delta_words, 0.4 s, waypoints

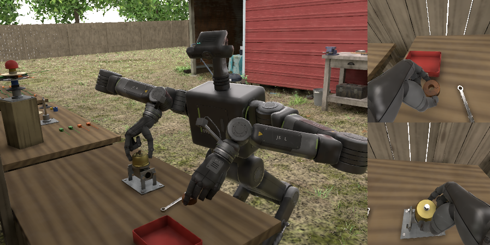R -165 414 1041, 13 88 -45, -96 0 -27, 34, tips 15 14 125, 15 80 126, 6 45 63, -10 43 56, -22 42 51. L 0 448 811, -43 88 20, 41 0 91, 24, tips 15 -19 124, 15 -70 125, 7 -45 63, -10 -43 56, -22 -42 51. Base. Camera 1378, -1 28 96, 100 4 0

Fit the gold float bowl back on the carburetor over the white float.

R right 0 open 37t500474499i500526498m500498511r500497508l501497508 L right 0 close 15t500488498i502511498m500500500r500500500l500500500
